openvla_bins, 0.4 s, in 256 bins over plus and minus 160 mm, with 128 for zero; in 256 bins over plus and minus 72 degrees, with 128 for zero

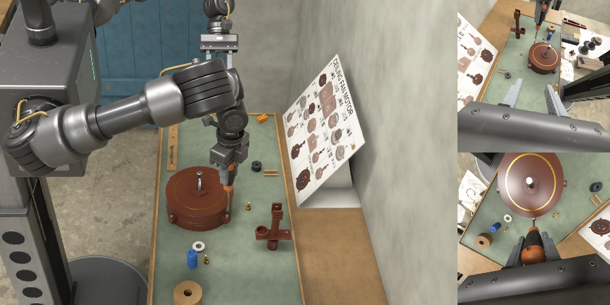R 0 60 1509, -3 73 68, 57 -55 62, 33. L -28 -225 1703, 1 100 -3, -100 1 -6, 46. Base. Camera 1294, 4 -73 -69

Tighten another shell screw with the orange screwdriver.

128 132 133 127 153 152 1 128 128 128 128 128 128 107 128 128 128
